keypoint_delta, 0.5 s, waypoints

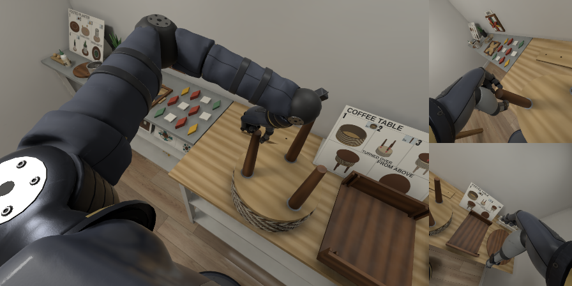R 478 190 54, 0 100 0, 60 0 80, 96, tips 15 -12 123, 21 106 124, 4 106 125, -13 107 122, -28 104 102. L 129 471 406, 0 100 0, 55 0 -83, 19, tips 15 -23 124, 15 -70 126, 6 -44 74, -10 -40 66, -22 -39 59. Base. Head 37 52. Camera 1641, 0 78 62, 100 0 0

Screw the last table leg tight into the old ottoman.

R500500500t500500500 L499500500489501515512501485t499497500i500506499m500500500l500500500 B500500500 E500500
